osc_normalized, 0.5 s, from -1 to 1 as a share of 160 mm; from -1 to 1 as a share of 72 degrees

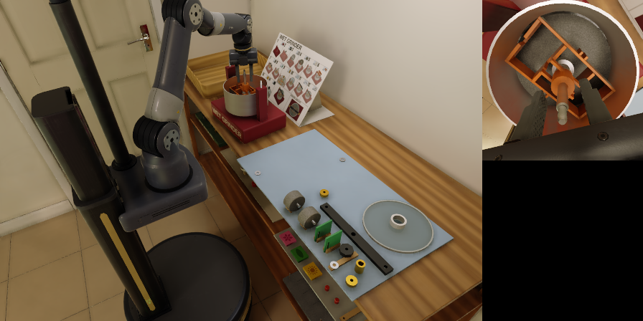R 508 280 213, 0 0 -100, 89 -45 0, 42. Base. Camera -44 -858 841, 31 70 -65, 89 -46 -7

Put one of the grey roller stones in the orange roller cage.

[-0.264, -0.515, 0.254, 0.057, -0.018, 0.265, 0.19, 0.000, 0.000, 0.000]
